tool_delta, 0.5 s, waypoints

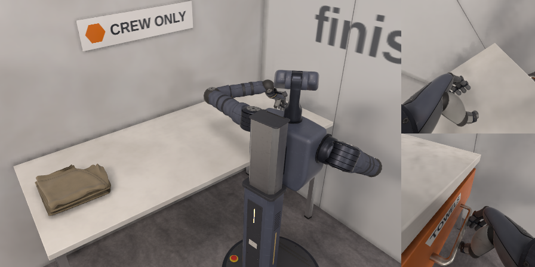R 558 1192 1666, -31 90 30, 81 9 58, 40, tips 15 19 124, 19 73 125, 4 75 125, -13 75 122, -28 77 109. L 424 972 1850, 3 100 3, -72 4 -70, 54, tips 15 -12 124, 22 -81 125, 4 -81 125, -13 -82 122, -28 -84 110. Base. Camera 1877, -2 51 86, 100 4 0

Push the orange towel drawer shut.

R467498474501500497513t500494500i505511501m500506500r500506500l500506500 L504503493500500500511t500505500i499494500m500495500r500495500l501494499 B500500501
